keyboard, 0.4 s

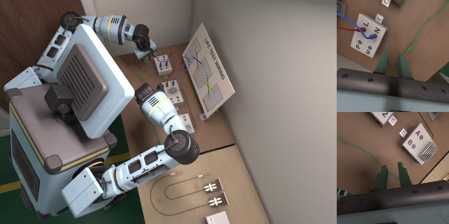R 3 1055 499, 31 95 1, 91 -29 -31, 25. L -66 1054 813, 13 99 2, -84 12 -53, 23. Base. Camera 1169, 4 90 43, 100 -4 0

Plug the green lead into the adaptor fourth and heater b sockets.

R> d2 f3 s68 k20 q14 j8 L> a26 f5 s21 i16 e7 j11
